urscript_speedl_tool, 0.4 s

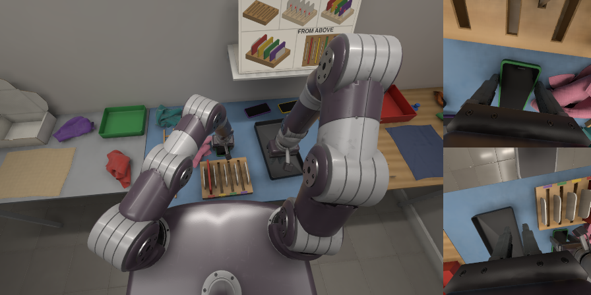R 210 684 334, 0 100 1, -99 0 -12, 24. L 5 861 493, -1 98 22, -100 0 -6, 76. Base. Head -3 60. Camera 1676, 0 87 50, 100 0 0

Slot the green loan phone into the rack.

speedl(in_tool([0.000, 0.000, 0.000, 0.00, 0.00, 0.00]), a=5) # right
rq_move(189) # right
speedl(in_tool([0.000, 0.000, 0.000, 0.00, 0.00, 0.00]), a=5) # left
rq_move(102) # left
set_base([0.000, 0.000, 0.000])
set_head([0.00, 0.00])
